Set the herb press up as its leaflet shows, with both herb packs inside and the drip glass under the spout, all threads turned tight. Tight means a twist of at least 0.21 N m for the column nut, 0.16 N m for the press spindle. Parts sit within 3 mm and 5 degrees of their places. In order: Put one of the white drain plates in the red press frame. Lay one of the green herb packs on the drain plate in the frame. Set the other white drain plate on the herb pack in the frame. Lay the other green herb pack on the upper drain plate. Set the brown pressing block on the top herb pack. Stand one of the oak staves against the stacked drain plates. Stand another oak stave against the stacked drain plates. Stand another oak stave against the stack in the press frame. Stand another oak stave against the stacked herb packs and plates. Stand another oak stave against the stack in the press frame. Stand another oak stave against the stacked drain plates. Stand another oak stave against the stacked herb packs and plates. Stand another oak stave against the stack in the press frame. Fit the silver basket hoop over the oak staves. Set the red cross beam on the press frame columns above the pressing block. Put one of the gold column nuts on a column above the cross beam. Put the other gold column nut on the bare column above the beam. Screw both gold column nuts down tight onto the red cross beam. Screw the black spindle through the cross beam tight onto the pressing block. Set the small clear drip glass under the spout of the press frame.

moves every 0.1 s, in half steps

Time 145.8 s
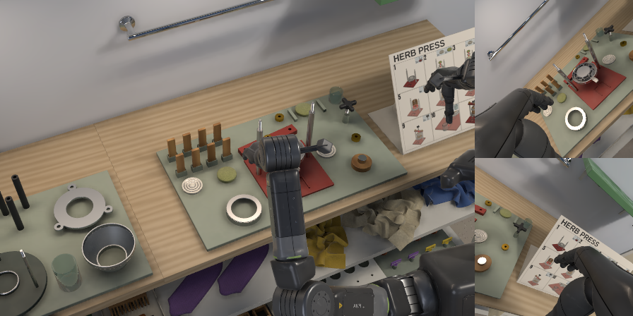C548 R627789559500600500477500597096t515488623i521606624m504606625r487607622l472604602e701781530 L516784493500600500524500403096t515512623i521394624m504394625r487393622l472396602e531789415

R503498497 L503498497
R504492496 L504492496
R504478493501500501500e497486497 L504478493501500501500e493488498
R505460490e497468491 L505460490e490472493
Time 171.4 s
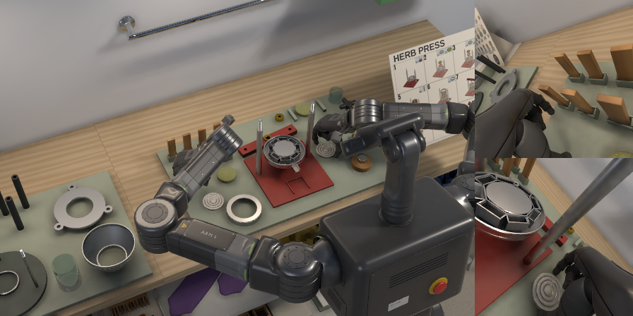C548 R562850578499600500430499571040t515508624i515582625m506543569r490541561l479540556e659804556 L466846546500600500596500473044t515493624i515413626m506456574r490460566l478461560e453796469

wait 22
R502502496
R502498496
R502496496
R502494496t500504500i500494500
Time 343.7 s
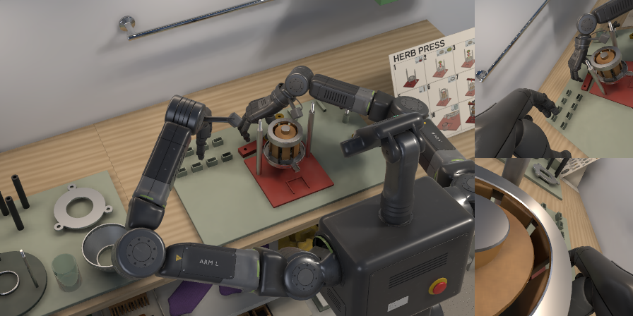C548 R512846586495600500400495494043t516518624i524576625m506576625r490540566l479539560e609803559 L477785522500600500491500400056t515489625i524421626m506416626r490460566l478461560e450765430

R517502516497528501500 Lt500497500i500505500m500507500
R520502518497528501500t498498500 Lt500498500m500505500
R524502520499530502500t496496500 Li500502500
R526502521500530500500t495494501 Lt501486498i499507499m500507498r500500498l501499498
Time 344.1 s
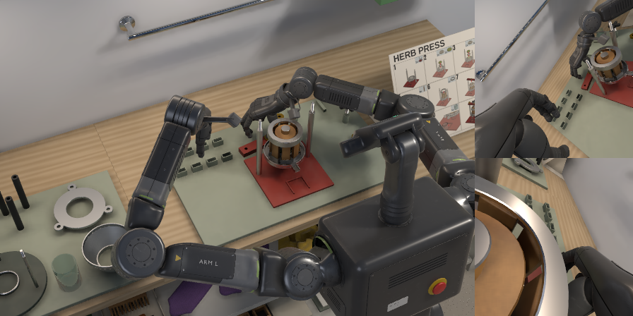C548 R515846589495600499401495513038t518523624i524576625m506576625r490540566l479539560e614803560 L477786522500600500491500400044t515483624i524425626m506424626r490460566l478461560e450765430

R526502521497530501500t494493501e527488508 Lt500498500i500501500m500502500r501500500l501500500
R528502521497528501500t494491501e525488507 Lt500491499i500504499m500505499r500500499l500500499
R528502521497528501500t495492500 Lt499505501i501497501m500498501r500500501l500500501
R529502522499528502500t495491500 Li500497500
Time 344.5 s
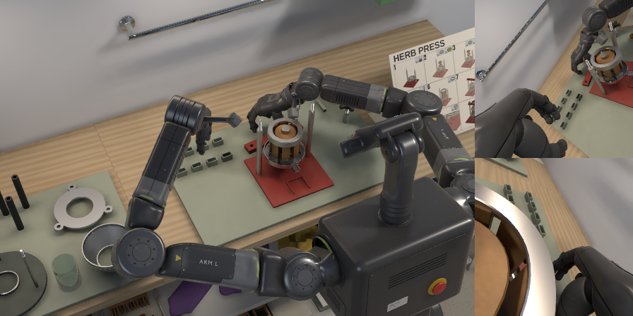C548 R518846592494600498405495530040t516521624i524576625m506576625r490540566l479539560e619800562 L477786522500600500491500400032t515475624i524429625m506428625r490460565l479461559e450766430

R528502520499528502500
R531502519497528501500
R529502518497528501500
R531502519497528501500t497495501
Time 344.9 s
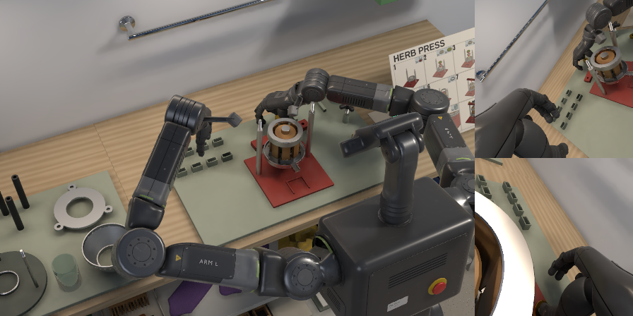C548 R523846597493600498413494549044t514517624i524576625m506576625r490540566l479539560e623800562 L477786522500600500491500400040t515480625i523426625m506426625r490460566l479461560e450766430

R529502518499526502500
R529502518499526502500
R529502518499524502500
R527504517499522502500
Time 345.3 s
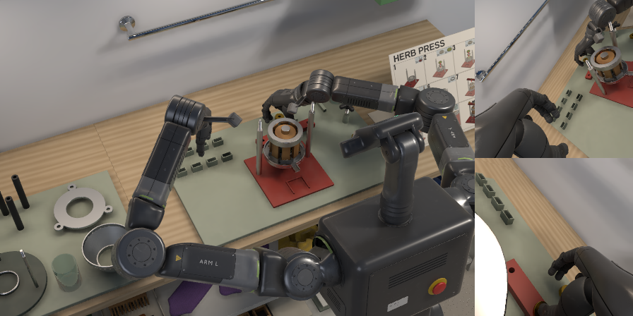C548 R528845600491600499423494563045t515516625i524576625m506576625r490540566l479539560e627799563 L477786522500600500491500400040t515480625i523425625m506426625r490460566l479461560e450766430

R528504515499520502500t497497500
R525504512499520502500
R525504512499518502500t497498499
R521504512499514502500t497499499
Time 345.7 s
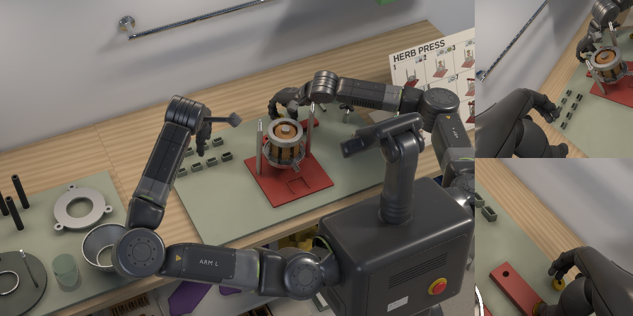C548 R531845602489599499432493573045t516516625i524576625m506576625r490540566l479539560e630799563 L477786522500600500491500400040t515480625i523425625m506426625r490460566l479461560e450766430

R518504508500508500500
R511502505t495499500
Rt495500500
hold
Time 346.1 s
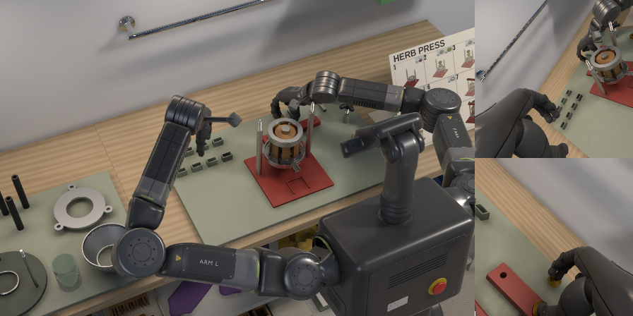C548 R533845603489599499434493575045t516516624i524576625m506576625r490540566l479539560e631799563 L477786522500600500491500400040t515480625i523425625m506426625r490460566l479461560e450766430

Rt494500500
R506500501t494501499
R506496501e500490500
R507490499498502499500
R508482497496506500500t496501500
